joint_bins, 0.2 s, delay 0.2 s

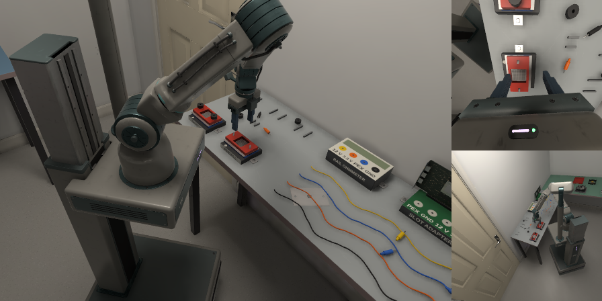R joints -6 44 62 128 -60 45 -36, 280 322 902, 1 1 -100, 57 82 1, 67. Torso joints 546. Base. Camera 382 -634 1617, -12 74 -66, 98 19 4

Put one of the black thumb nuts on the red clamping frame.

106 144 129 101 126 145 104 156 128 128 128 128
